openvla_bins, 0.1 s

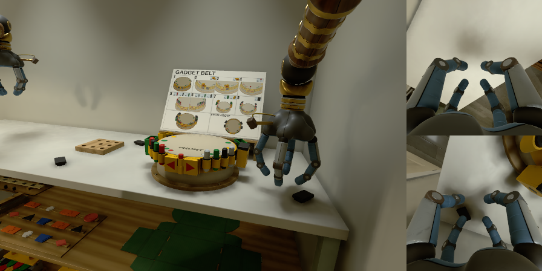R 220 106 596, -4 97 25, 53 -19 83, 67, tips 0 -43 179, 43 0 179, 0 44 179, -42 -1 180. L -890 -203 991, -5 97 24, 97 10 -21, 50, tips 0 35 179, 34 0 178, 0 -35 179, -35 0 179. Base. Camera 303, 4 -97 -25

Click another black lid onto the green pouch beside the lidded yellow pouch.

133 119 123 128 142 131 67 128 132 126 122 129 126 128 122 126 134 128 125 128 128 128 128 128 128 65 128 128 128 128 128 128 128 128 128 128 128 128 128 128 128
